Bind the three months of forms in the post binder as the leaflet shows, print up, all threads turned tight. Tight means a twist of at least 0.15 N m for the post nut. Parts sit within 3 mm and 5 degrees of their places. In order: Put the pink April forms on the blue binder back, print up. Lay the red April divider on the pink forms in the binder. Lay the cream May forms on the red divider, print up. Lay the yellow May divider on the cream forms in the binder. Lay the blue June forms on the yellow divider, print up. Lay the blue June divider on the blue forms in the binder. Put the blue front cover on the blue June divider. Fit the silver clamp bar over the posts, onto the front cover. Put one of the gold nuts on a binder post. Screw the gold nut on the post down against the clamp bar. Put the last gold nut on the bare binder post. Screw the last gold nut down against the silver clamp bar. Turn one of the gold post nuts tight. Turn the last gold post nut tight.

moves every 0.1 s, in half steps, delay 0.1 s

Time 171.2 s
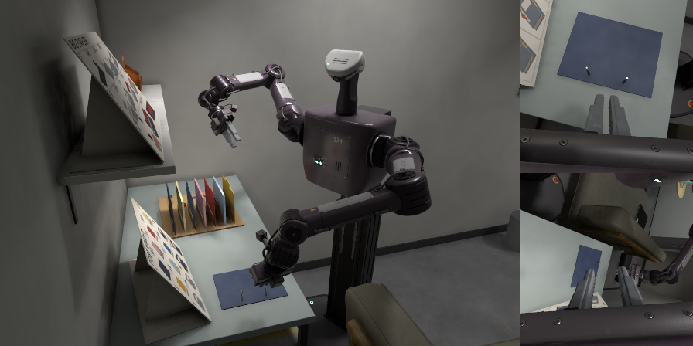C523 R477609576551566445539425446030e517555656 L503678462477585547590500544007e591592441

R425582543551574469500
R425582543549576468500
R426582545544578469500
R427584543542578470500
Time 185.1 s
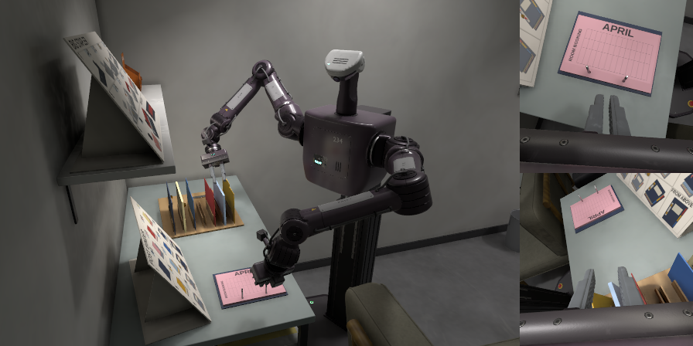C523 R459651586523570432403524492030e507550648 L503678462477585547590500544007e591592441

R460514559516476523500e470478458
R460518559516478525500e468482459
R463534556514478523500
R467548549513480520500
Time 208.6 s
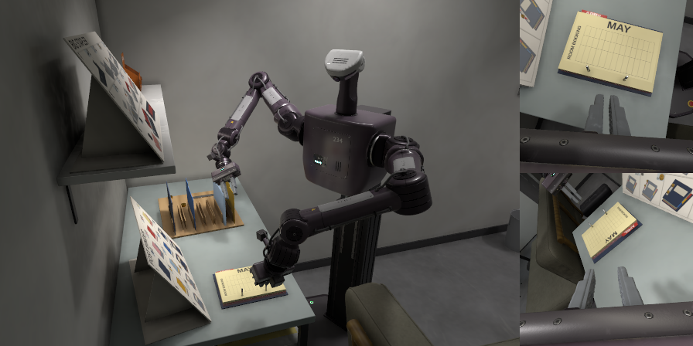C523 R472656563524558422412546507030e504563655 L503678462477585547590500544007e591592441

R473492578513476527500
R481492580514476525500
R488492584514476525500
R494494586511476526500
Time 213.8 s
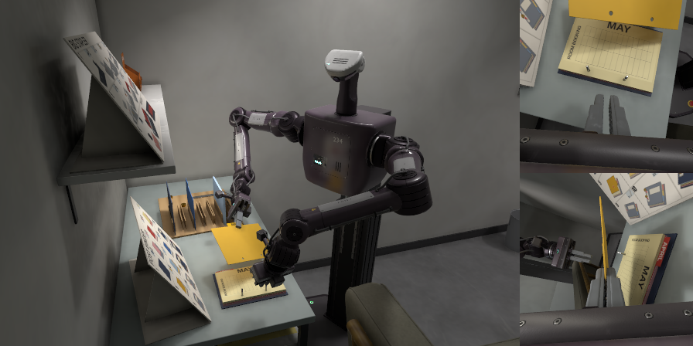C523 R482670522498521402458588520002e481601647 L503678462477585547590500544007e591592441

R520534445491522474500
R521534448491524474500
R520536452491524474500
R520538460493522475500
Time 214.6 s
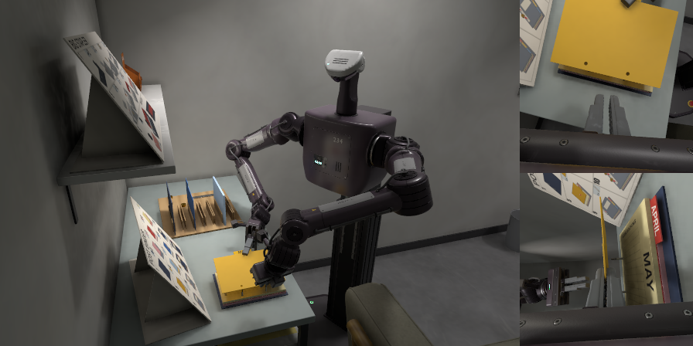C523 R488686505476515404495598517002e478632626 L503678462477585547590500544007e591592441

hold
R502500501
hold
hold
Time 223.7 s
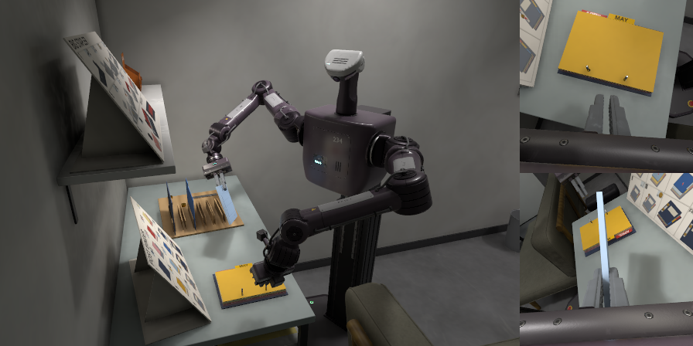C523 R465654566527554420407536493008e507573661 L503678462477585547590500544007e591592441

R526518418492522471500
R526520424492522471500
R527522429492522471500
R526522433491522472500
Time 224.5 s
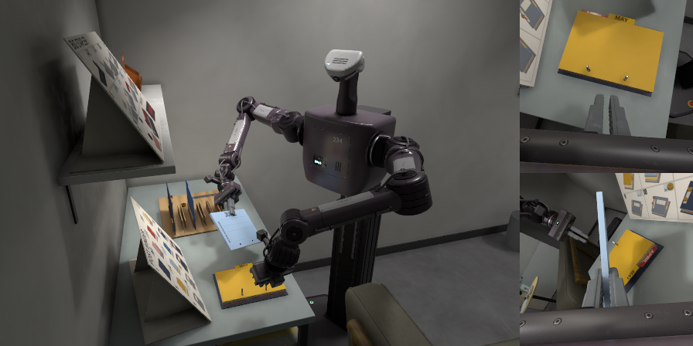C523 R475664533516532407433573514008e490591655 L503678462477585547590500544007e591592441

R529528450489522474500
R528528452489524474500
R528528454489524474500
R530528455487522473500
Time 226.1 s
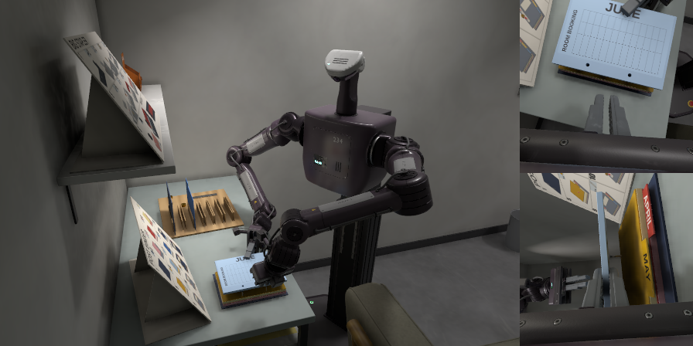C523 R489689503476508403497600509008e479637622 L503678462477585547590500544007e591592441

R501498502498500499500
hold
hold
hold
R499500502e496500491
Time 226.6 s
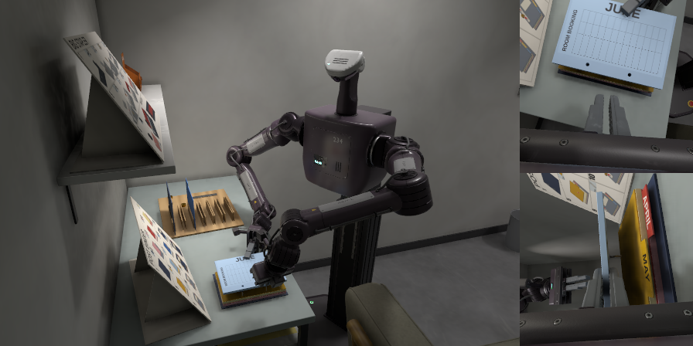C523 R489689503476508403498600509008e479637622 L503678462477585547590500544007e591592441

R499502502498502501500
R502504501
R504508501500500500500
R502512501502500501500
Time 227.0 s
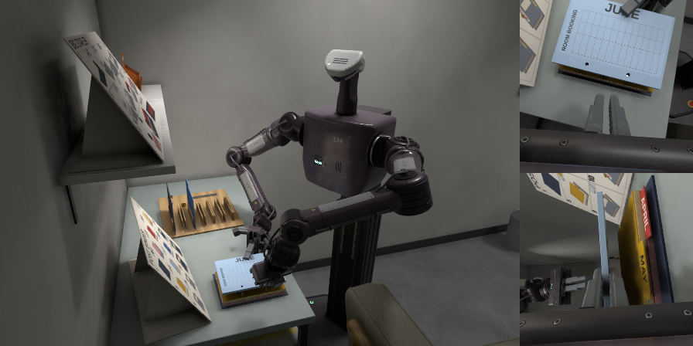C523 R489689503475507403497600508008e479637621 L503678462477585547590500544007e591592441

R502514501506500502500
R502514501510500503500
R502510501
R501502502502500501500
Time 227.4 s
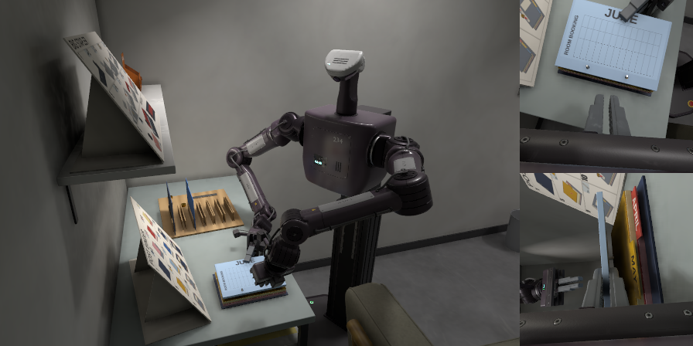C523 R489693503475511404496599513008e479638620 L503678462477585547590500544007e591592441

R501498502
hold
R501498502499500502512
hold
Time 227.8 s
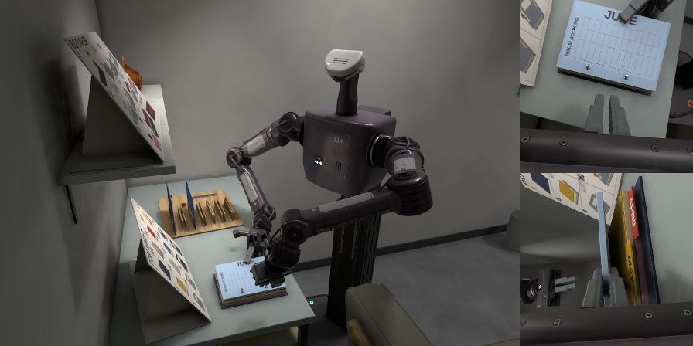C523 R489693503475513404496599514008e479638620 L503678462477585547590500544007e591592441

hold
hold
hold
R504498509
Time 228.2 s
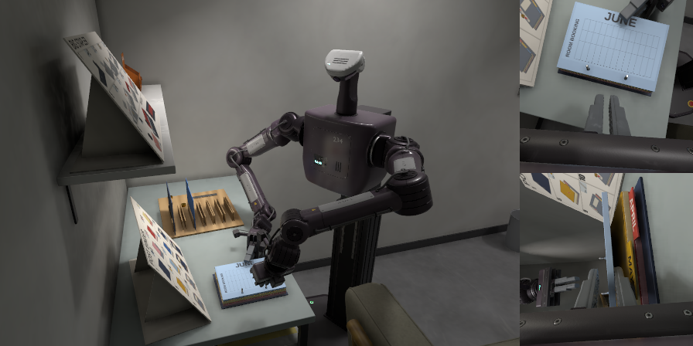C523 R489693503475512404495599514020e479638620 L503678462477585547590500544007e591592441

R505498518
R509498532
R514496546
R510486559501496504500
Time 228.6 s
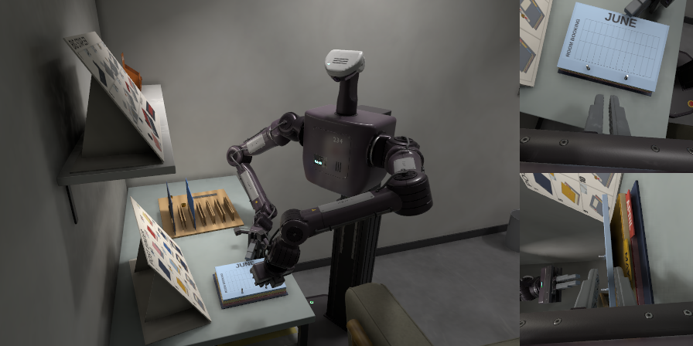C523 R490693508475513404495599514020e479637623 L503678462477585547590500544007e591592441

R501472567504492509500
R485460566508484517500
R472450561510478522510
R465448556511476526500
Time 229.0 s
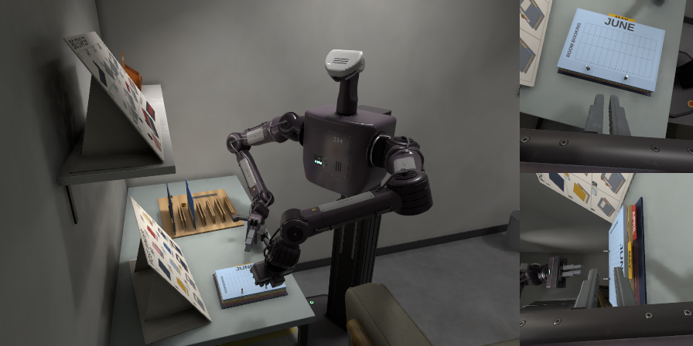C523 R489687522482515403485597518020e478625634 L503678462477585547590500544007e591592441

R464450552511476526500
R463452548511474526500
R461452547511474526500
R461454549511476526500
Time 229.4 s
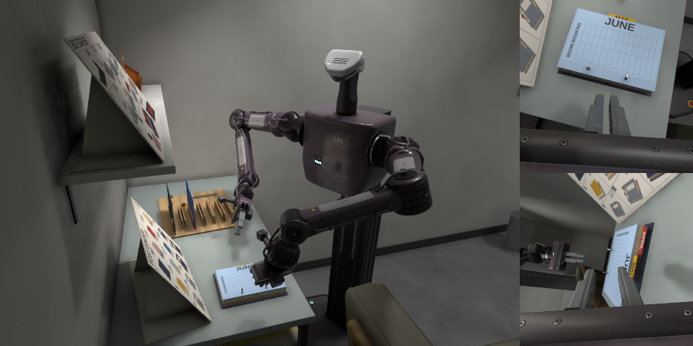C523 R480676534497522402463590521030e482603647 L503678462477585547590500544007e591592441

R460456551513476527500
R460458553513476527500e545448532
R459460555513476527500e544458527
R457462561513476527500
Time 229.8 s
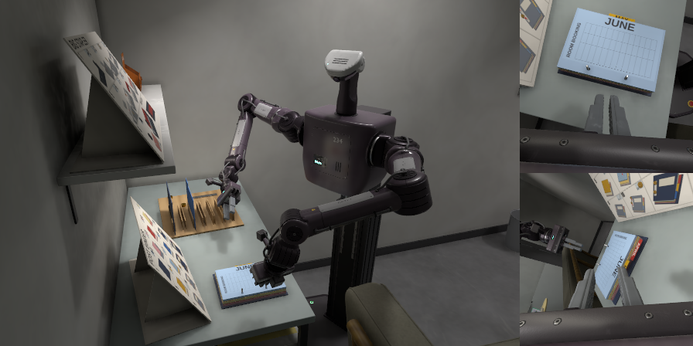C523 R471667545509532406442579521030e491587655 L503678462477585547590500544007e591592441

R456464564514476525500
R455470568514476525500
R455474570514476525500
R454478566516476525500
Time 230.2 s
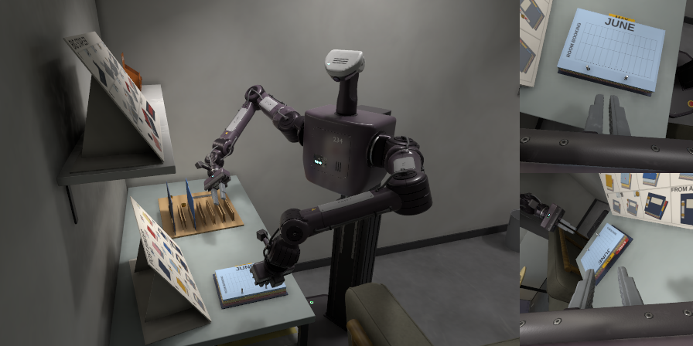C523 R461660560519544412424563516030e499579659 L503678462477585547590500544007e591592441

R456482560516476525500
R457486554514476525500
R458488550513476527500
R459492548513476527500
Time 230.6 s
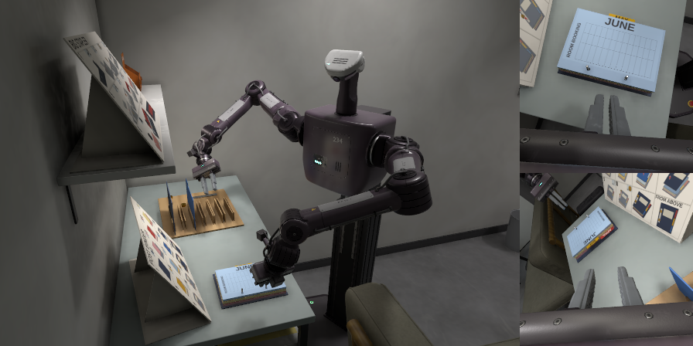C523 R450656573524557422412546507030e500573657 L503678462477585547590500544007e591592441

R459494547514478525500
R458496544514478525500
R459496542513476527500
R457498540515476527500
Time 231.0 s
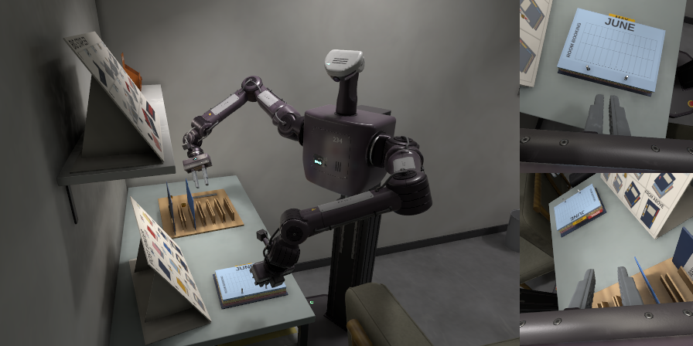C523 R440655584525570433404528494030e495568652 L503678462477585547590500544007e591592441

R459500540515476527500
R459502540513476527500
R459506540513476527500
R460522538512478524500
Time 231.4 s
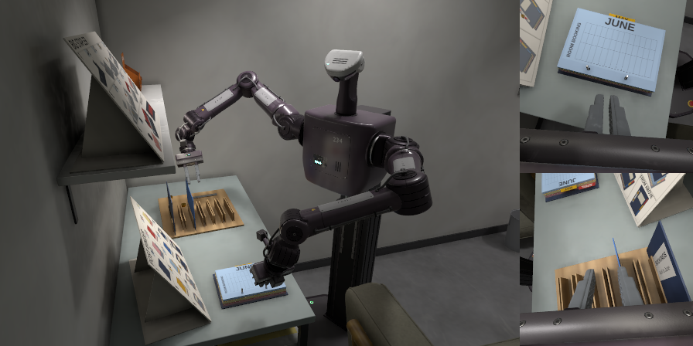C523 R430656592521581445403510478030e491561645 L503678462477585547590500544007e591592441

R465540534511482520500
R482556520507490512500
R496560507
R502548501
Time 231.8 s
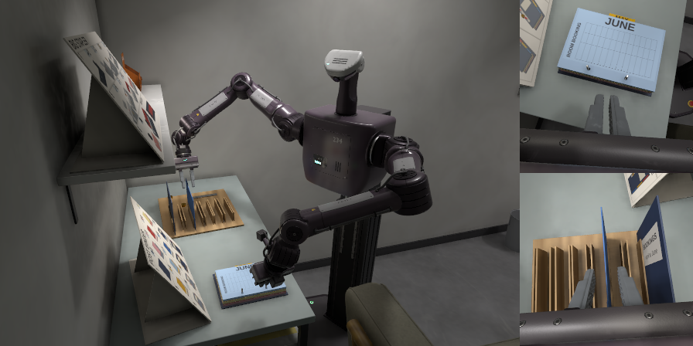C523 R424666598517586453406500467030e485562639 L503678462477585547590500544007e591592441

R504528499
R506512500
hold
R504498501
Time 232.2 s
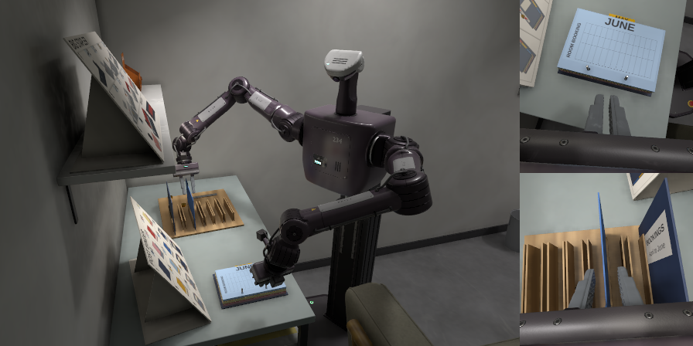C523 R424672598516586452405500467030e483567640 L503678462477585547590500544007e591592441

hold
R504498501500500500470
hold
hold
hold
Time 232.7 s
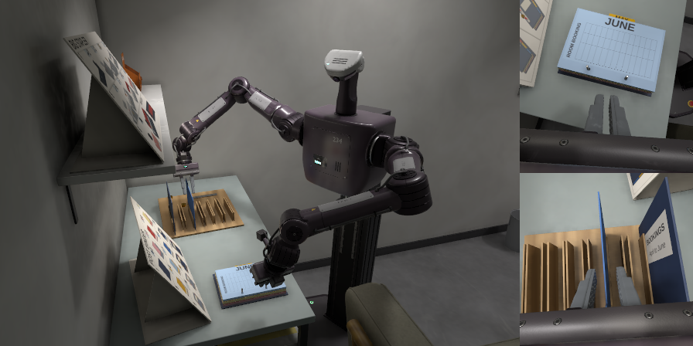C523 R424672598517586452405500467019e482567640 L503678462477585547590500544007e591592441

hold
hold
R502496499
R502488499498500499500
R504478499494500498500
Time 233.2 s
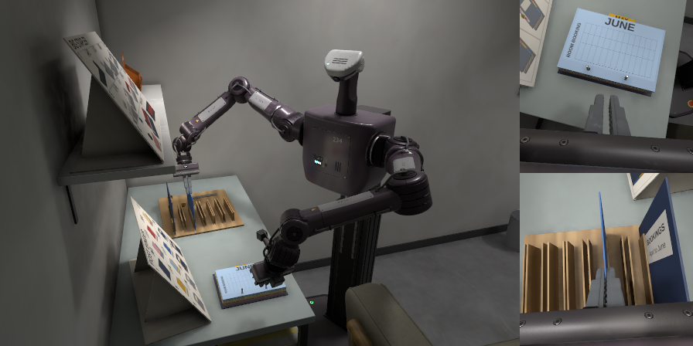C523 R424672598517586452405500467001e482567640 L503678462477585547590500544007e591592441

R506454495487500496500
R507430490479500494500
R514416479476502491500
R525418465475506485500
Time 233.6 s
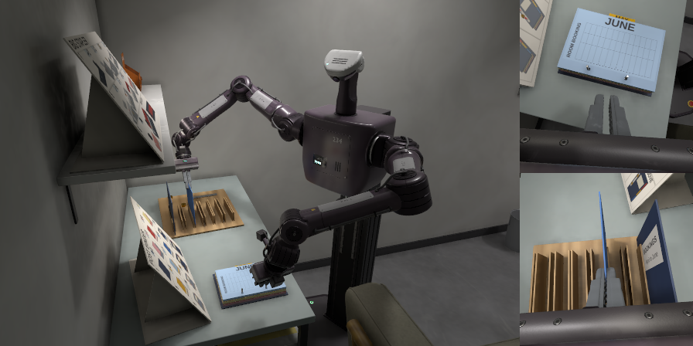C523 R424663597519581444405500467001e485565642 L503678462477585547590500544007e591592441

R540446449479514479500e521512527
R549478437484520475500e518526530
R555494433487522471500e516536532
R555500431489522472500
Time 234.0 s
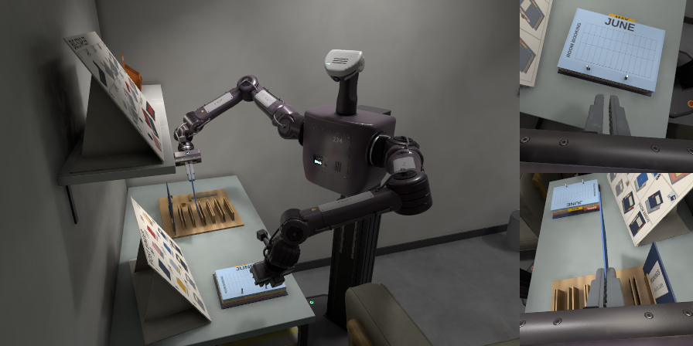C523 R432651586524568431403510476001e491567649 L503678462477585547590500544007e591592441

R555504431489520474500
R555506431489520472500
R555506433491522472500
R553508432491522472500
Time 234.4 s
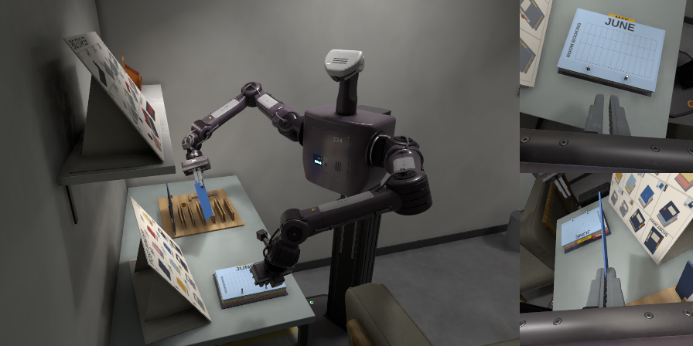C523 R443652571525556421405529491001e495575655 L503678462477585547590500544007e591592441

R553510432491522472500
R553512432491522472500
R551512433489522472500
R549514433489524472500
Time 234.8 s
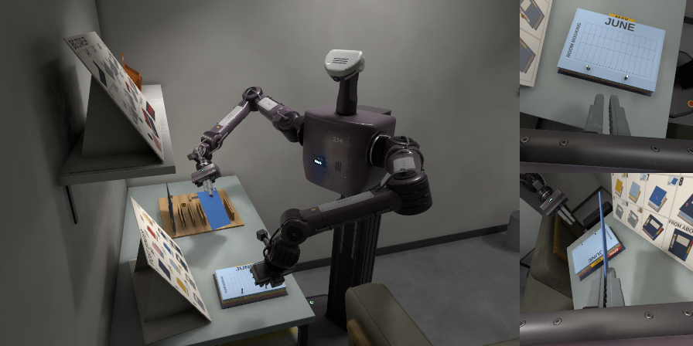C523 R454655556522546414413549504001e496580657 L503678462477585547590500544007e591592441

R548516435491522472500
R546518434491522472500
R544520434491522472500
R544524436489522474500
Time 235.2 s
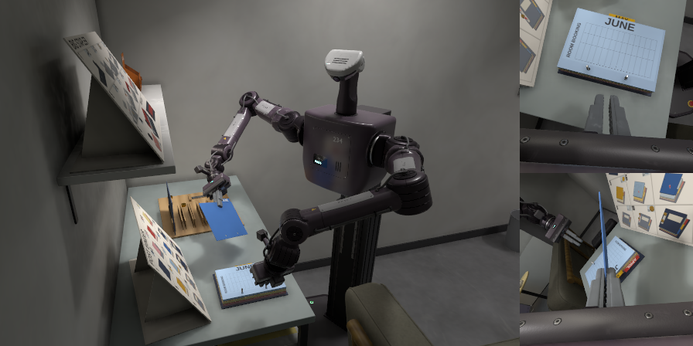C523 R464659541515535408427567514001e492586656 L503678462477585547590500544007e591592441

R541526437489522474500
R541528437491522472500
R539530436491522472500
R539532438489522474500
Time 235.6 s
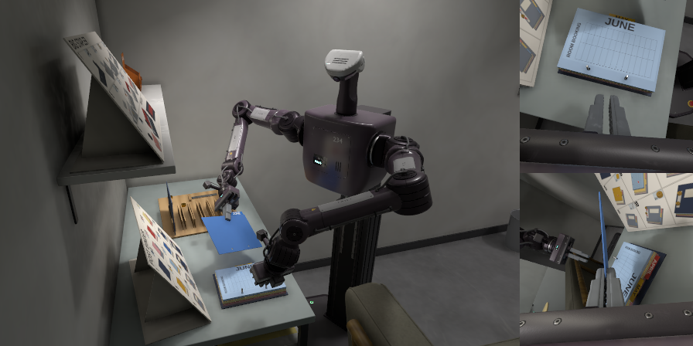C523 R472665526506526404445582519001e484596650 L503678462477585547590500544007e591592441

R538532442489522474500
R537536444491522472500
R536538448491522472500
R537540452489524474500
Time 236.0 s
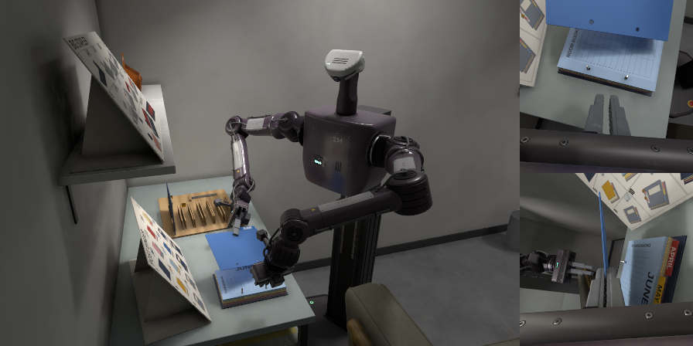C523 R480672513494518402467592520001e477612639 L503678462477585547590500544007e591592441

R536542461489524474500
R534544470491520474500
R525538484493516481500
R516530496497510489500e508536473
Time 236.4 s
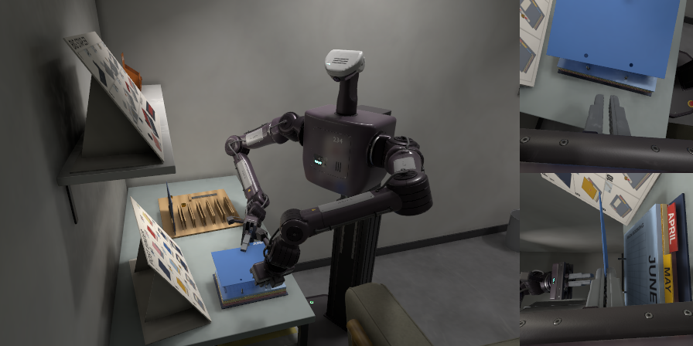C523 R487682504480513403490598516001e478630628 L503678462477585547590500544007e591592441

R508520500499504496500
R502510501
hold
R502500501
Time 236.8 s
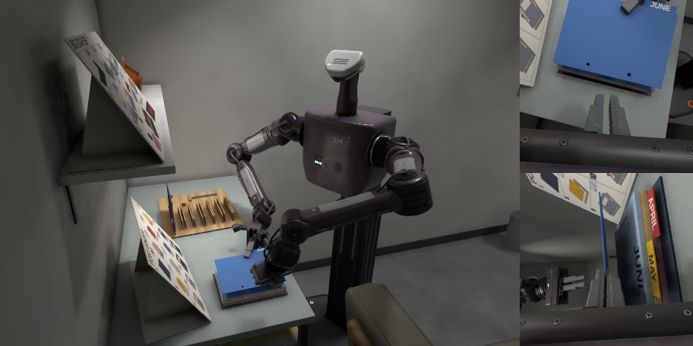C523 R489687503476513404496599515001e479635625 L503678462477585547590500544007e591592441

hold
hold
R502500501498500499500
R502500501498502499500
R504500501
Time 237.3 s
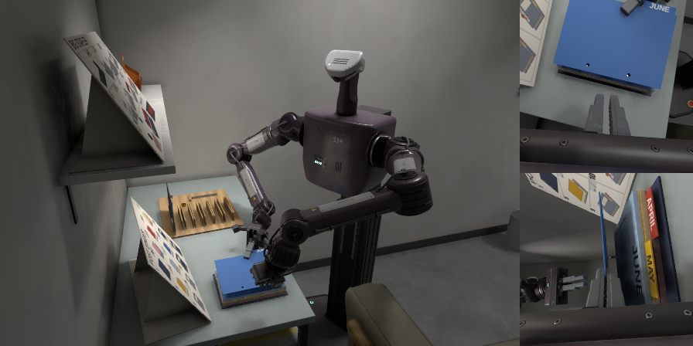C523 R489688503476513404496599514001e479635624 L503678462477585547590500544007e591592441

R504502501
R502504501
R500506500
R501510502
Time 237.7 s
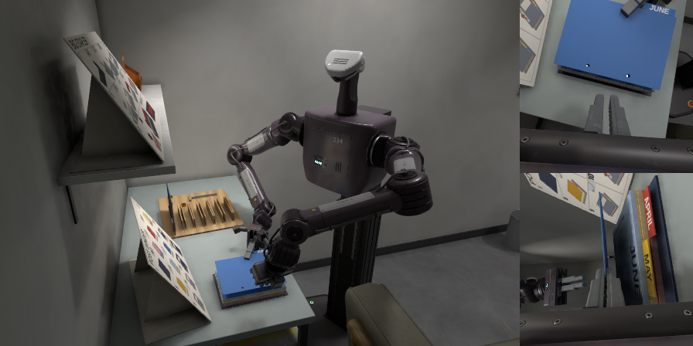C523 R489689503476513404496599514001e480636624 L503678462477585547590500544007e591592441

R503516503
R502516501
R502514501
hold
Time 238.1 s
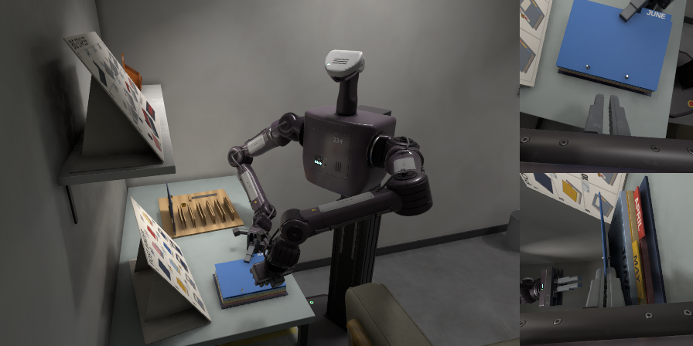C523 R489692503475512404496599514001e480638623 L503678462477585547590500544007e591592441

hold
hold
R502500501500500500513
hold
hold
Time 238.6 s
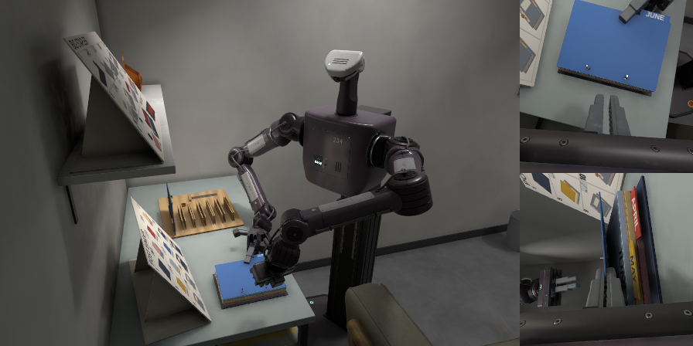C523 R489693503475513404496599514001e481638623 L503678462477585547590500544007e591592441

hold
hold
hold
R503498505
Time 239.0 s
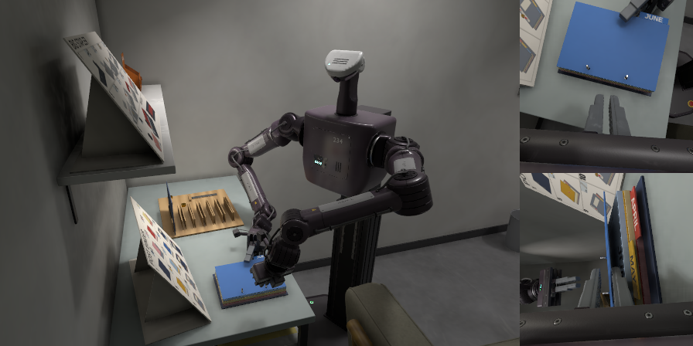C523 R489693503475513404496599514014e481639623 L503678462477585547590500544007e591592441

R504498514
R509498526
R512498539
R510492553499498502500
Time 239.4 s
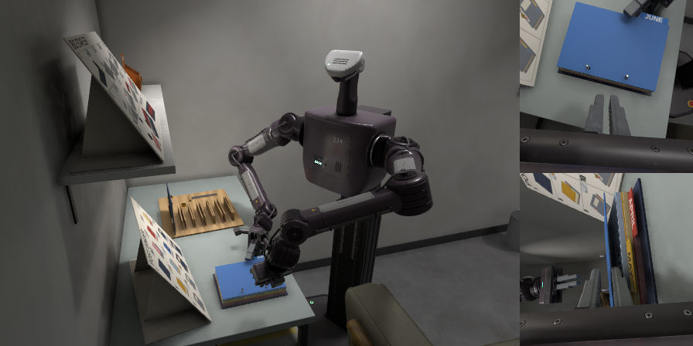C523 R490693507476513404496599514014e481638625 L503678462477585547590500544007e591592441

R504482566502496507500
R491470572504490514500
R474460574507482521500
R461456570509476526516
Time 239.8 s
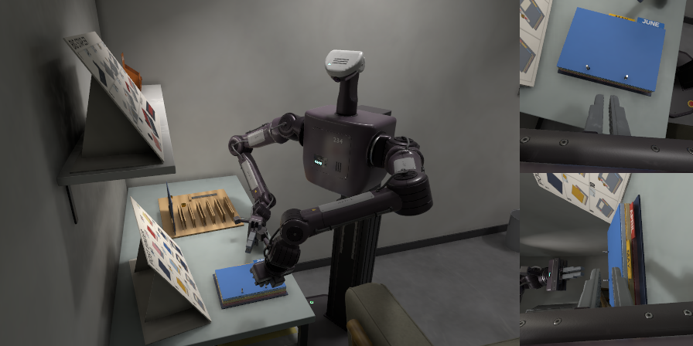C523 R490688521480514403488598516014e480628634 L503678462477585547590500544007e591592441

R457456562511474528500
R456458558511476528500
R458460559511476528500
R456462558511476528500
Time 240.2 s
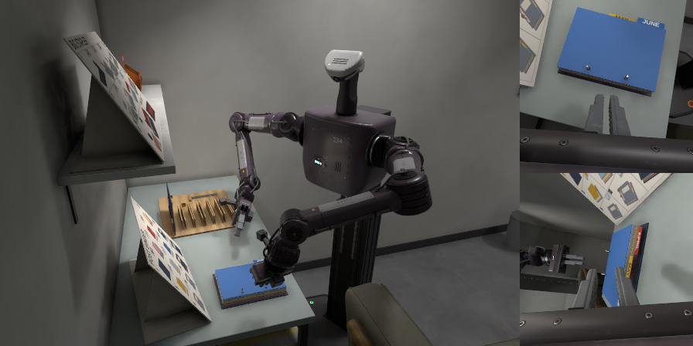C523 R480679535495519402465591520030e481606646 L503678462477585547590500544007e591592441

R456462558509476528500
R454464559509476526500
R453466561511476526500
R453468563511476528500e534458520
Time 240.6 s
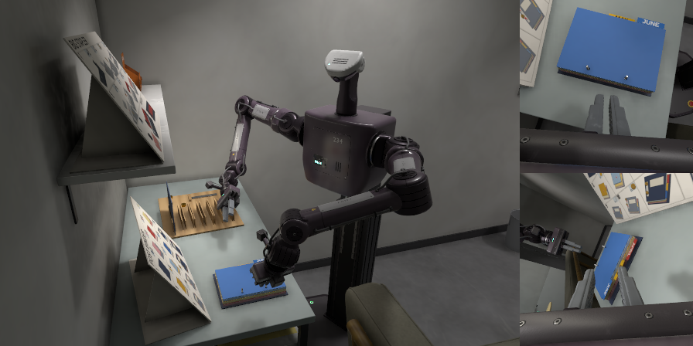C523 R469671549508527404444581518030e488589653 L503678462477585547590500544007e591592441

R451470567511476528500e529464515
R450472571511476528500
R452476573511478528500
R448476572511478528500
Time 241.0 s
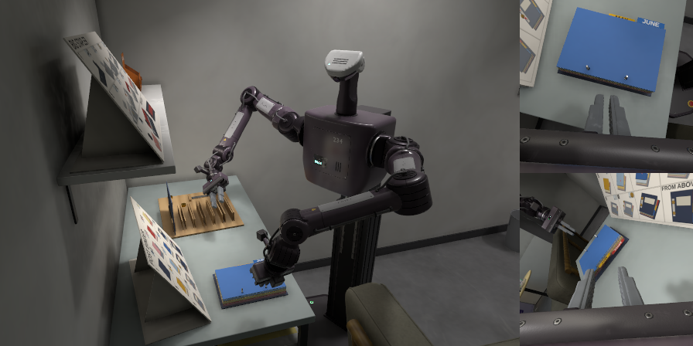C523 R458665564518538409425565512030e494580656 L503678462477585547590500544007e591592441

R446480572513478529500
R444482565513478527500
R442484556513478527500
R440486547515478527500
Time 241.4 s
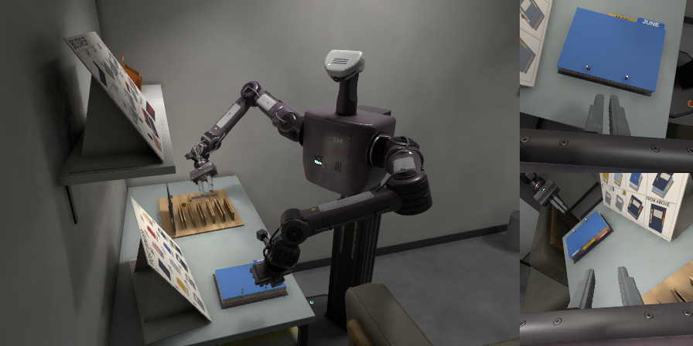C523 R445661579523550417412547504030e495574655 L503678462477585547590500544007e591592441

R439486539515478527500
R437484530517478526500
R438486521517478526500
R437488515517478526500
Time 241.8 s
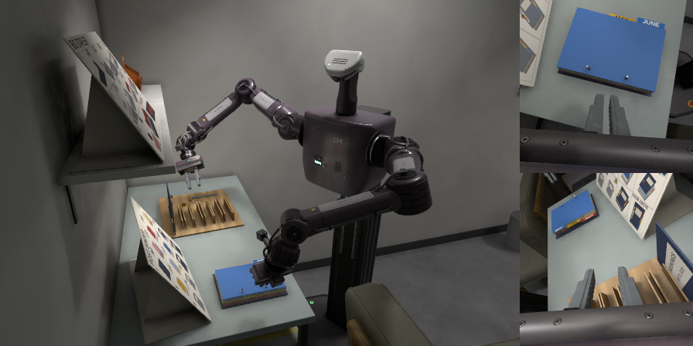C523 R431658588525565428404529492030e489569648 L503678462477585547590500544007e591592441

R434488512517480526500
R433488510517480526500
R435492508517478526500
R438504507516478525500
